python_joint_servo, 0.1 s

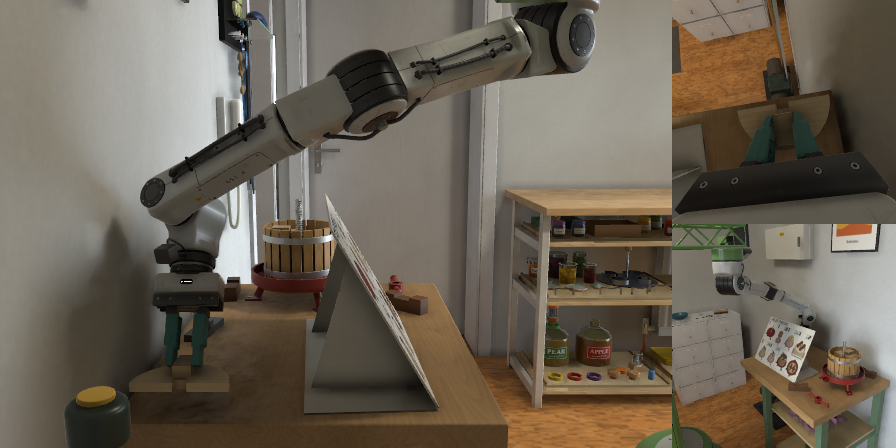R joints -35 79 119 48 -70 -72 64, 906 215 73, 0 51 -86, 100 1 0, 27. Torso joints 479. Base. Camera 671 1057 410, 2 -99 -17, -100 -1 -1
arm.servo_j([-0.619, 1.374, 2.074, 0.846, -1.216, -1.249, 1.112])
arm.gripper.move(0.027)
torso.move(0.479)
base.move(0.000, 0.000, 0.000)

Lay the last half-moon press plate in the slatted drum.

arm.servo_j([-0.656, 1.468, 2.075, 1.031, -1.223, -1.292, 1.083])
arm.gripper.move(0.000)
torso.move(0.480)
